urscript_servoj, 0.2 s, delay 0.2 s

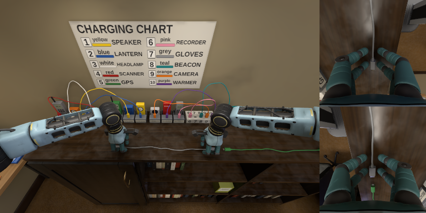R joints 100 51 -122 107 88 -65 56, 445 -224 19, -1 -1 -100, 100 -2 -1, 23, tips 19 -20 131, 19 19 131, -19 19 131, -19 -20 131. L joints 72 47 -88 104 75 -82 56, 455 179 19, 0 0 -100, -100 3 0, 19, tips 19 18 131, 19 -18 131, -19 -17 131, -19 17 131. Torso joints 867. Base. Head 0 43. Camera 139 0 572, 73 0 -68, 0 -100 0
servoj([1.7377, 0.8815, -2.1323, 1.8737, 1.5428, -1.1344, 0.9847]) # right
rq_move(203) # right
set_thumb([0.019, -0.020, 0.131]) # right
set_index([0.019, 0.019, 0.131]) # right
set_middle([-0.019, 0.019, 0.131]) # right
set_ring([-0.019, -0.020, 0.131]) # right
servoj([1.2485, 0.8258, -1.5343, 1.8184, 1.3037, -1.4286, 0.9817]) # left
rq_move(211) # left
set_thumb([0.019, 0.018, 0.131]) # left
set_index([0.019, -0.018, 0.131]) # left
set_middle([-0.019, -0.017, 0.131]) # left
set_ring([-0.019, 0.017, 0.131]) # left
set_torso([0.867])
set_base([0.000, 0.000, 0.0000])
set_head([0.0014, 0.7499])

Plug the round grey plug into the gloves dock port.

servoj([1.7401, 0.8690, -2.1577, 1.8616, 1.5455, -1.1057, 0.9819]) # right
servoj([1.2377, 0.8202, -1.5391, 1.8047, 1.2936, -1.4138, 0.9758]) # left
set_ring([-0.019, 0.018, 0.131]) # left
set_base([0.000, 0.000, -0.0001])
set_head([0.0025, 0.7504])
